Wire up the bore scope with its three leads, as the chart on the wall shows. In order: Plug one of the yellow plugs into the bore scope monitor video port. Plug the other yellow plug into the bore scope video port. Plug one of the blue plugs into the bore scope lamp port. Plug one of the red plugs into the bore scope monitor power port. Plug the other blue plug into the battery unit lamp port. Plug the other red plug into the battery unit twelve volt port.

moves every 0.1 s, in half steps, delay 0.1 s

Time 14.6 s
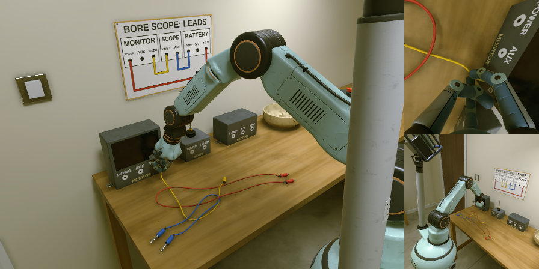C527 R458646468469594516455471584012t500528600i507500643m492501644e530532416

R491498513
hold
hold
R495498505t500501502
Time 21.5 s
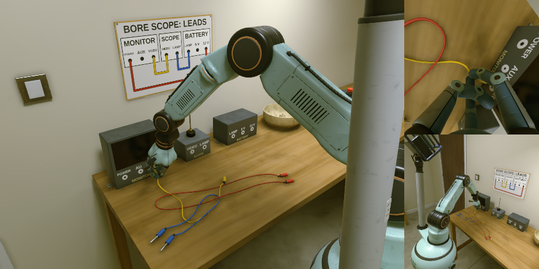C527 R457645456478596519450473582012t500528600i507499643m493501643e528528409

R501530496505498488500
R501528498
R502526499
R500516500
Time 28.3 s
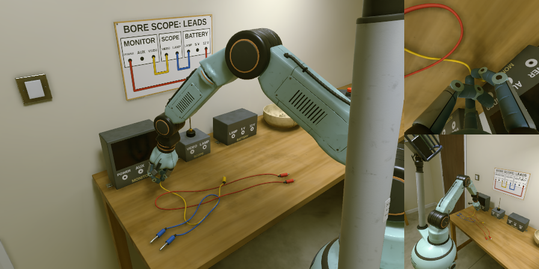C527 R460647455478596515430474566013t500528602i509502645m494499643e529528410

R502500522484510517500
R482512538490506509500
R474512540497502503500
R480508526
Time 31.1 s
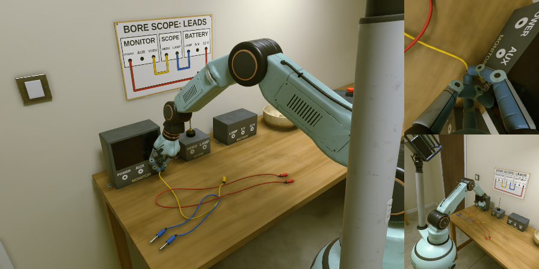C527 R456646472468594509442473577017t500528602i512493643m497493639e530537419

R485502521t500499498i488512499m508508499
R484502523i486510497m510508497
R484502525
R486502523
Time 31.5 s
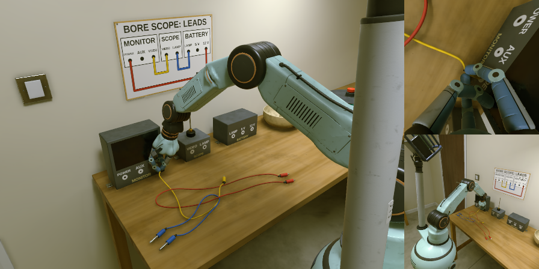C527 R455647473468594508441473577022t500528600i512487641m497488637e529539420

Rt500500498
R494500510t500501495
R501498498t500501494
R507498488501502502500t500501500
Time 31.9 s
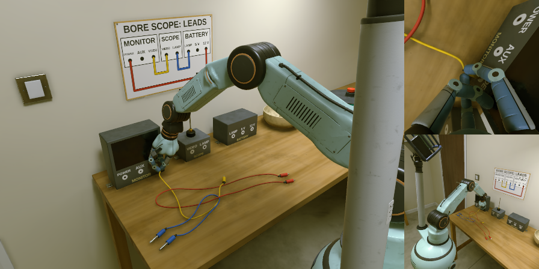C527 R455646473468594509442472576022t500527597i512488641m497488637e530537420

R510498483t500501504m510508497
R507498490t500500503i484505494m511503495
R503502497t500500502
hold
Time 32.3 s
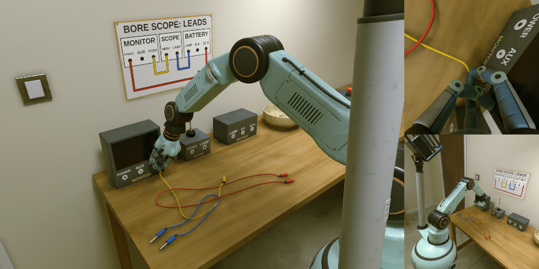C527 R457646470467594510442472577011t500528599i510498644m499498639e531534418

hold
Rt500500501i505511503m494506506
Rt500500501i506511502m487510507
R500500500t500500502i507511502
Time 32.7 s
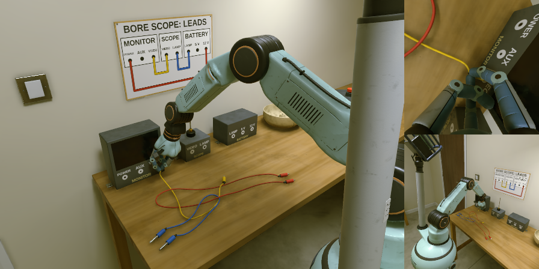C527 R457646470467594510443472577010t500528600i510499644m499499639e531534418

Ri506511500m487510506
Rt500500502i509508501m487514507
Ri505503501m491507503
Rt500500499i502499501m497501501
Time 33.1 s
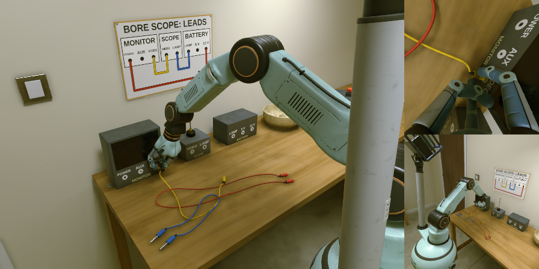C527 R457646470467594510443472577029t500528602i518513646m485510647e531534418

Rt500500497m501497498
Rt500500498
Rm502498499
hold
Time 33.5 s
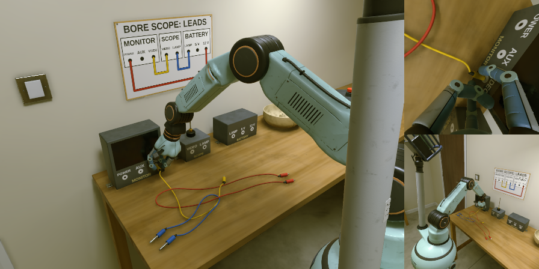C527 R457646470467594510443472577031t500528600i520512647m483510647e531534418

Rt500500501
Rt500500502
R501504496500504500500
R500506492500508500500
R500506492502510501500
R500506494502508501500
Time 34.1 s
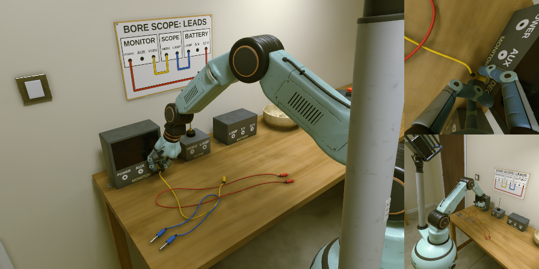C527 R457647469467594511445472579031t500528602i520512647m483510647e530534418

hold
hold
hold
Ri490494499m513493495
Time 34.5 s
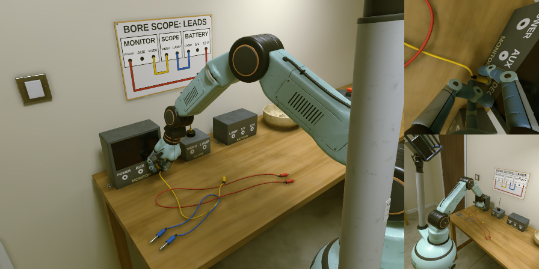C527 R457647469467594513448471580031t500528602i520512647m483510647e530533417

Ri488493497m513492494
Ri488493496m513492494
Ri487492494m513493493
Ri485494493m513494493
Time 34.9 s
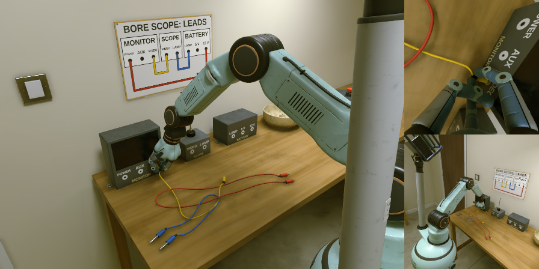C527 R457647469467594513448471580018t500528602i513506646m492503643e530533417

Ri484496492m514495492
Rt500500498i484497491m515496491
hold
hold
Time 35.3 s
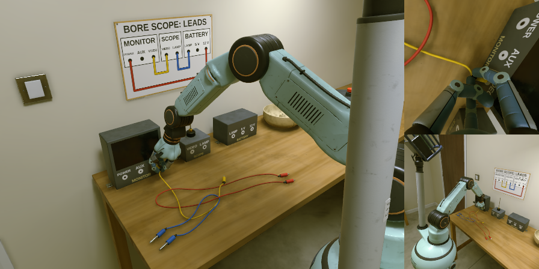C527 R457647469467594513448471580015t500528602i511503645m494502643e530534417

R497500503
R494500508
R493500510
R491500513
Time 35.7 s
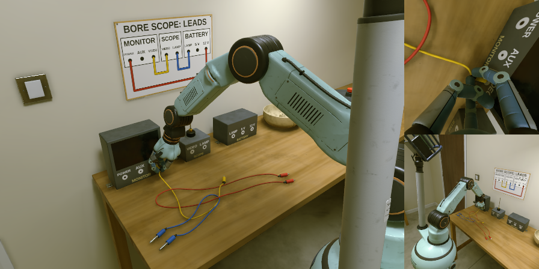C527 R457647469467594513448471580014t500528600i512501644m494499642e530534418

R490500515500502500500
R488500516t500500502i484503493
R486500518i484505494m513504495
R487500520t500500499i485507495m512507496
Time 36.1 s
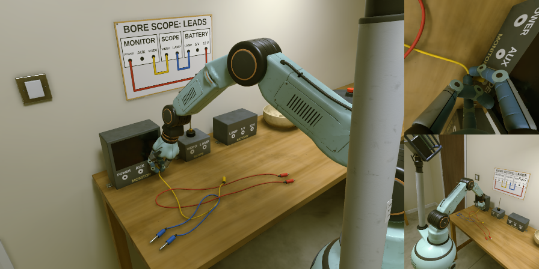C527 R456648471468594512448471580017t500528601i512495642m495494639e529536418

R486498523i484507495m514506495
R484498523
R485500521
R490500517
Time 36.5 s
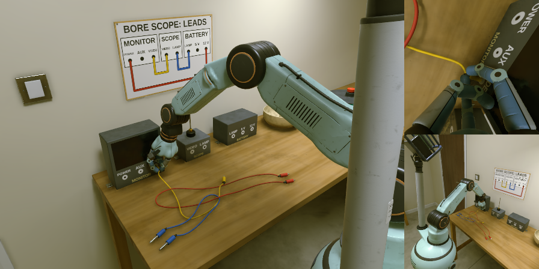C527 R454647472468594512448472580022t500528600i512490640m495488637e528538419

R498500507
R505500495
R510502485
R514500482
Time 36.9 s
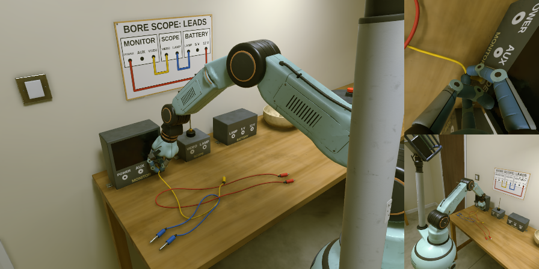C527 R455647472468594513448471580018t500528600i512493642m495491639e529536418

R509502487
hold
R501500498i484498492
hold
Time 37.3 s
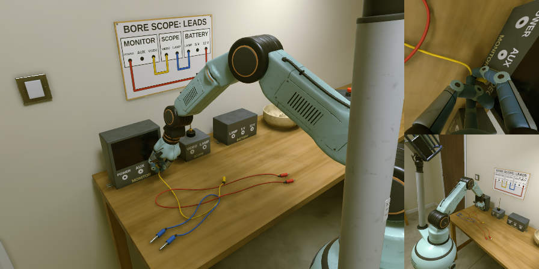C527 R457647469467594513448471580014t500528600i512503644m495501642e530534417

R500500500m514496491
R495500505t500500501
R489500513
R487500520t500500502m514498492
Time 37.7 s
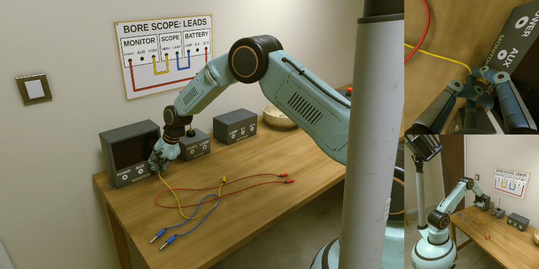C527 R457647470467594513448471580014t500528600i512501644m495500642e530534417

R484500523
R482500526
R481500528
R484500525t500500499
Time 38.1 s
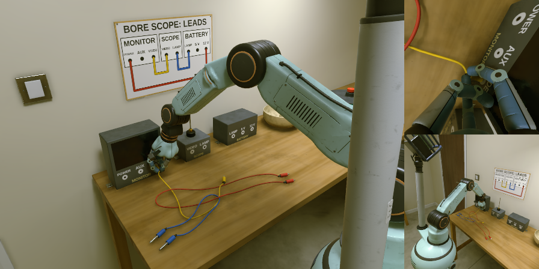C527 R455647472468594512448472580020t500528602i512491641m495490638e529538419

R487500522t500500497
R487502520t500499497
R486502518t500498497
R486498516t500497498
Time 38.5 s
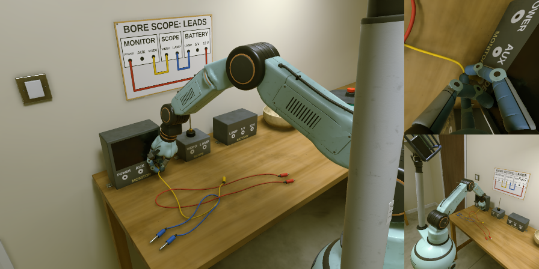C527 R454648473468594512448472580023t500527600i512488640m496486636e528539419

R486496516t500499498
R488498518
R491502513t500504503
R498502507t500506503
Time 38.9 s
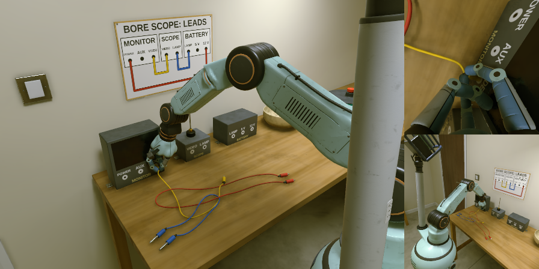C527 R454647473468594512448472580021t500525597i512488640m495487637e528539419

R502502499t500507504
R505502495t500505504
R507502490t500501499i483507494m514505494
R510502485t500497500i483503493m515502493
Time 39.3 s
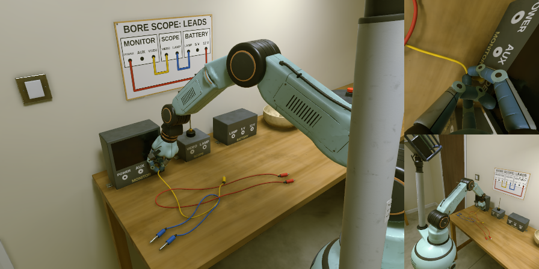C527 R455647472467594513448471580019t500532602i512496643m495494640e529536418

R512502482
R509502487
hold
hold
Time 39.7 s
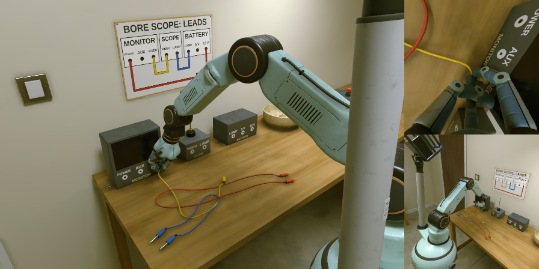C527 R457647470467593513449470580014t500529601i511504645m496500642e530534417

hold
Rt500500501i507504499m491505501
Rm493504500
Ri508504499m492504500
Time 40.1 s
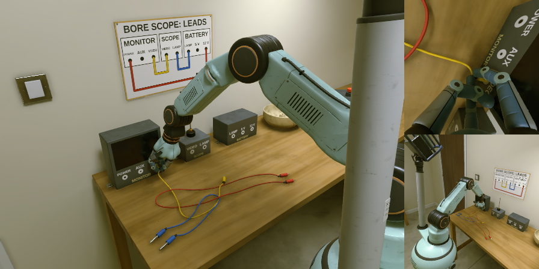C527 R457647470467594513448471580015t500529601i512505645m495501642e530534417

Rt500499499i509504500m491505501
Rt500499498i505504502m492505504
Ri501502502m495504504
Ri499501502
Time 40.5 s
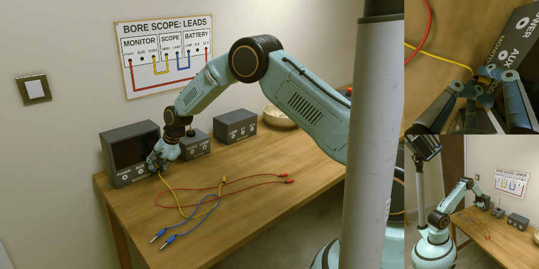C527 R457648469467594513448471581029t500528601i521510644m485507643e530534417

Rm501501502
Rt500500501
hold
Rt500501502
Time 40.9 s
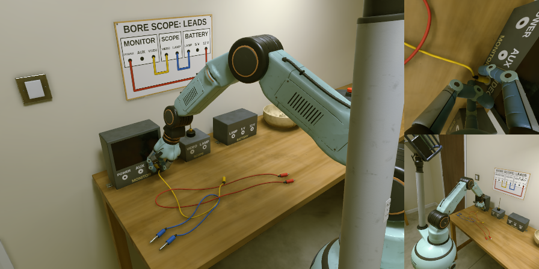C527 R457647469467594513448471581031t500528601i521511646m483509647e530534417

hold
R501496498
R511482487
R521468478500504500500
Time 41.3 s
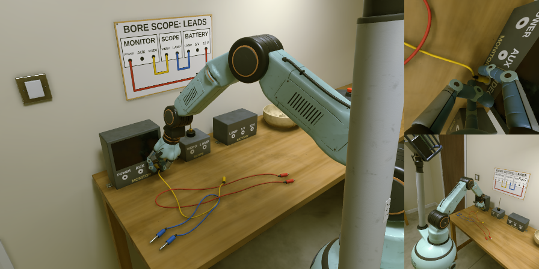C527 R457647469467594513448471581031t500529602i520511646m484509647e530534417

R531468479498516499500
R537478483497526497500
R535490492496532495500
R533498499496536495500
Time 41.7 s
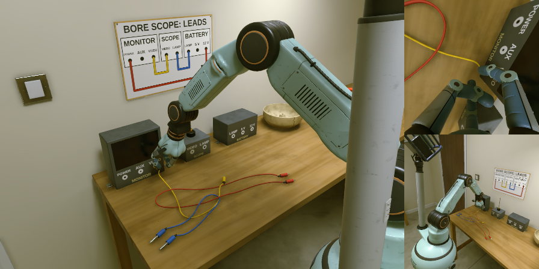C527 R464641465470594516457472586031t500529602i520511646m484509647e534525413

R532500502497536497500
R533498499497536497500
R533498499498536494500
R533500499498536494500
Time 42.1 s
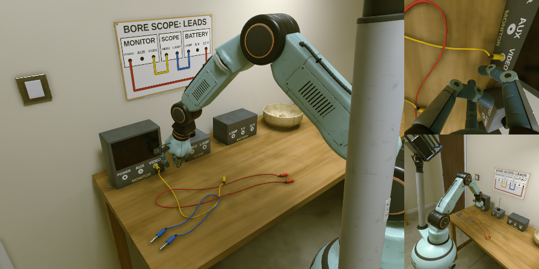C527 R471640465477595521482475595031t500529602i520511646m484509647e536522411

R534500501496536495500
R534500501496536495500
R534498501497536497500
R533498499497536497500
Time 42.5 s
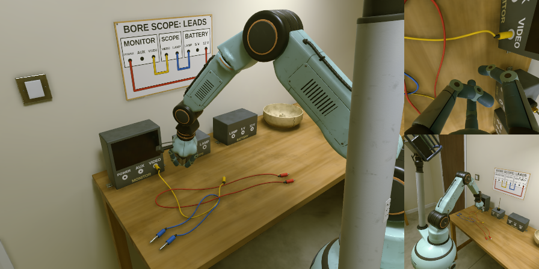C527 R479640465487596524507477597031t500529602i520511646m484509647e537520410

R531498500498536494500
R531500500498534494500
R534500501497534497500
R534498501497536497500
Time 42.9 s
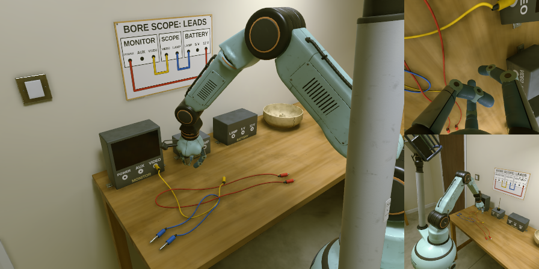C527 R486640465497597525532477592031t500529602i520511646m484509647e538519410

R534498501496536495500
R532500502496536495500
R532500502496536495500
R534500501499534496500
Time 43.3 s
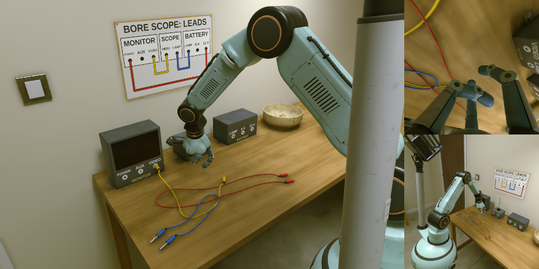C527 R494640465506597522555478580031t500529602i520511646m484509647e539519410

R534500501499534496500
R534498501496536495500
R532498502496536495500
R534500501497536497500
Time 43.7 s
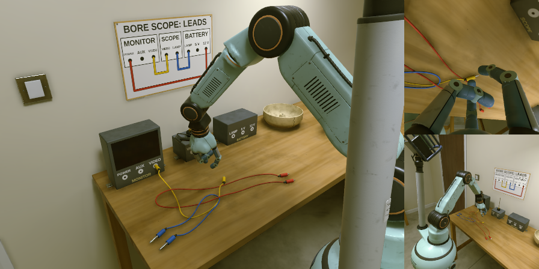C527 R501639465515597518574477563031t500529602i520511646m484509647e540519411

R534500501497534497500
R532500502498534494500
R527500501499530496500
R521500502497522497500
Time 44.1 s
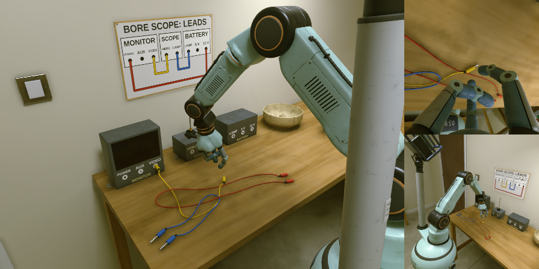C527 R509639465522597511588475541031t500529602i520511646m484509647e541519413

R513498501498512499500
R502500499500504500500
R500500500
hold
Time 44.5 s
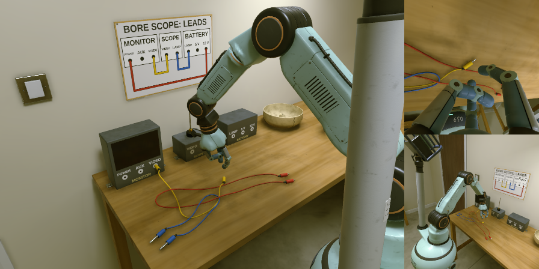C527 R512639465524597508591475532031t500529602i520511646m484509647e542519414

R500500500500498500500
R502502499500490500500
R501504498502482499500
R503504495502474501500
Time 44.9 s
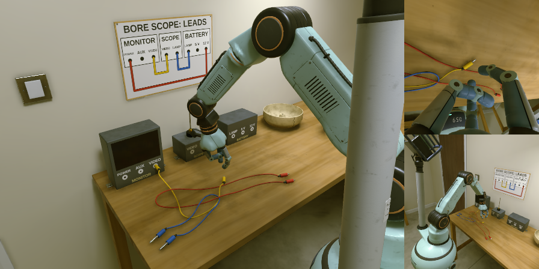C527 R512639465524597509590475535031t500529602i520511646m484509647e542519414

R505506495502468501500
R507506496502464501500
R505506496502464501500
R505508496501464504500
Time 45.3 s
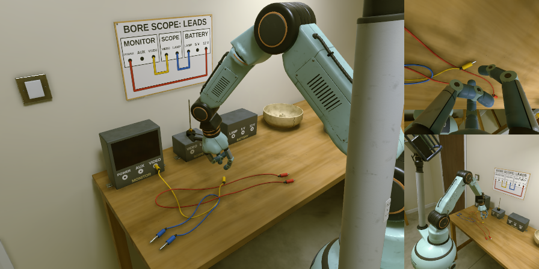C527 R513640465520597516580475554031t500529602i520511646m484509647e544517412

R507508494501464504500
R507506494502464501500
R507506496502464501500
R505508496502464501500
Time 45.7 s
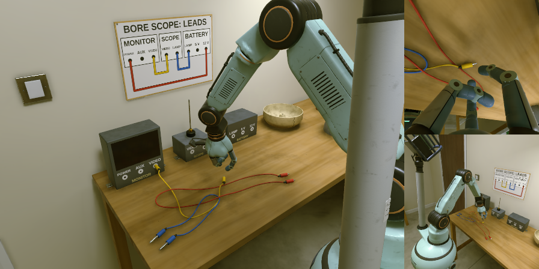C527 R514642464513597521563475574031t500529602i520511646m484509647e546514411

R505508496502464501500
R507506496502464501500
R507506496503464503500
R507508496503464503500
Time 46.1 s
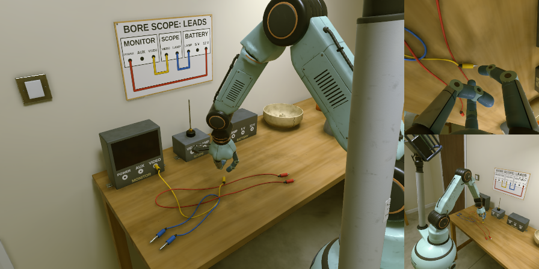C527 R515644463505597525540475588031t500529602i520511646m484509647e548512410

R505508496502464501500
R505512496501466502500
R506518498501468502500
R504530499501478502500
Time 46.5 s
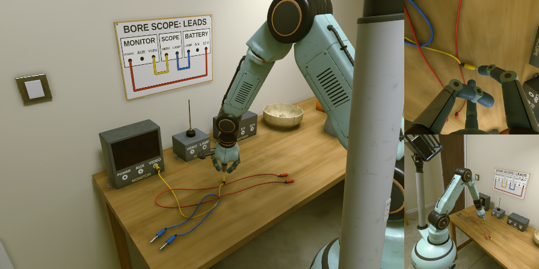C527 R516646462495596526513474596031t500529602i520511646m484509647e550512411

R502540499500490500500
R502538499
R500526500
hold
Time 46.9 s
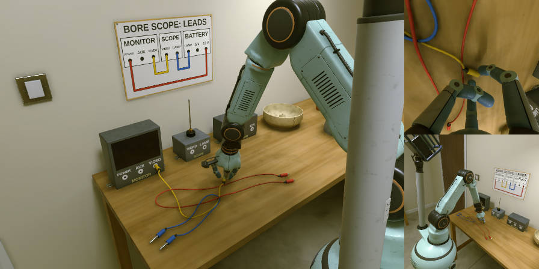C527 R517654462493596526505474596031t500529602i520511646m484509647e547516415

R500504500
Rm499500500
Rm498500501
R499502496m497500501
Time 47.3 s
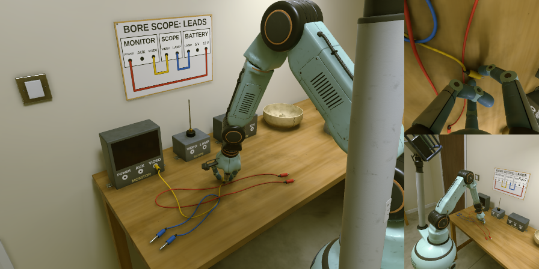C527 R517654462493596526506474596031t500529602i520511646m484510646e547516415

R497502482m496500502
R495502466m495498502
R493502458m495496502
R495502460m496493501
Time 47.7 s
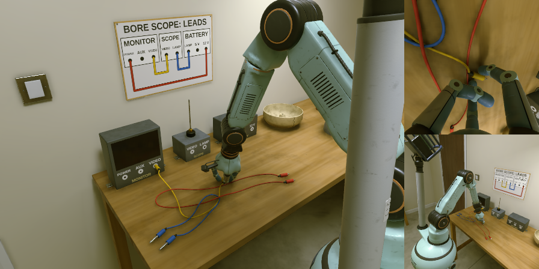C527 R516654458493596527505474596033t500529602i520511646m483512647e547515413

R496490478m498490500
R500474500499500498500m500488498
R500464515500500494500m503496498
R500462516500500492500m503504499
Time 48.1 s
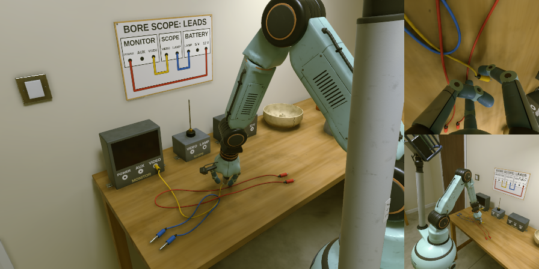C527 R515651454494596527505474596032t500529602i520511646m480504648e547513410

R500462515497500490500m502507500
R502466514497500490500m501506500
R500480508
hold
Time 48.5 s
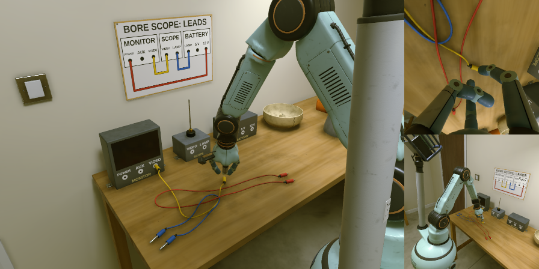C527 R516643457500597526503474597031t500529602i520511646m483508647e550510407

R500498500
hold
R500504500
R502526499500498500500
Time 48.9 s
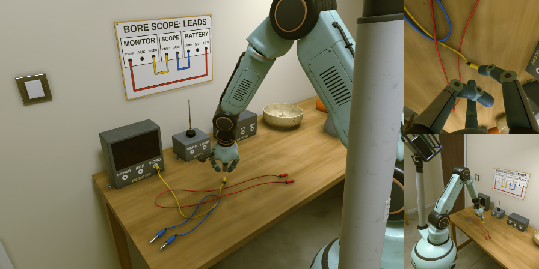C527 R516642458501597526503474597031t500529602i520511646m483509646e550509407

R502548501502494499500
R502548501501494498500
R502538499500494500500
R502528499
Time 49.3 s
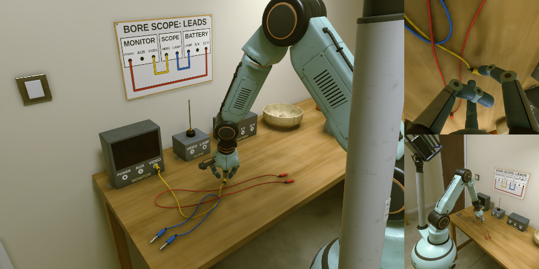C527 R516650458501597526500474597031t500529602i520511646m483509646e547514410

R504520499500498500500
R500510500
hold
Rm500500501
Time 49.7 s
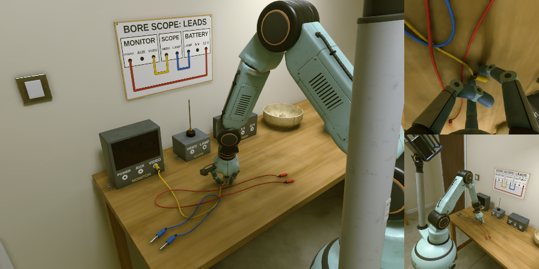C527 R517655458500597526498474597031t500529602i520511646m483509646e545516413

hold
hold
R500500500m500501501
R499498498
R499498498499498502500
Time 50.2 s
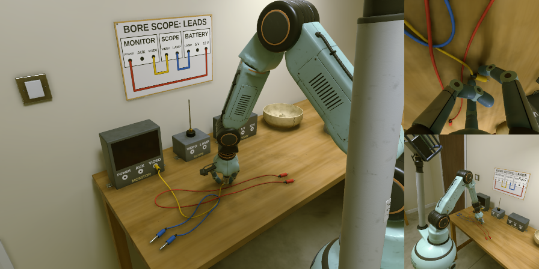C527 R517654458500597526498474597031t500529602i520511646m484509647e545516413

hold
R501500502500500500500m500500499
Rm500499499
hold
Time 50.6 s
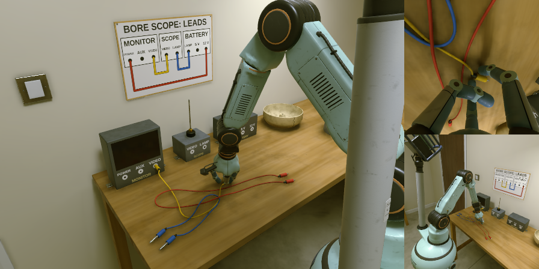C527 R516654458499597526497474597032t500529602i520511646m484510647e545516413

Ri491496500m508495500
Ri488494497m513492494
Ri488494497m514492493
Ri487493495m514492492
